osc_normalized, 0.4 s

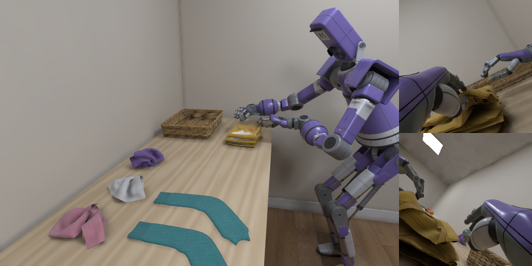R 605 -225 882, 38 71 -59, 28 52 81, 16, tips 18 61 115, 21 97 126, 4 87 125, -13 88 122. L 479 -87 878, 66 -33 -68, -69 11 -72, 15, tips 17 -61 115, 21 -96 126, 4 -87 126, -12 -87 121. Base. Camera 735 1419 1333, 8 -95 -30, -100 -7 -3

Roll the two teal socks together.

[-0.045, -0.079, 0.128, 0.000, 0.000, 0.000, 0.67, 0.000, 0.000, 0.000, 0.000, 0.000, 0.000, 0.000, 0.000, 0.000, 0.000, 0.000, 0.000, -0.087, 0.040, 0.116, 0.000, 0.000, 0.000, 0.72, 0.000, 0.000, 0.000, 0.000, 0.025, -0.001, 0.000, 0.000, 0.000, 0.000, 0.000, 0.000, 0.000, 0.000, 0.000]
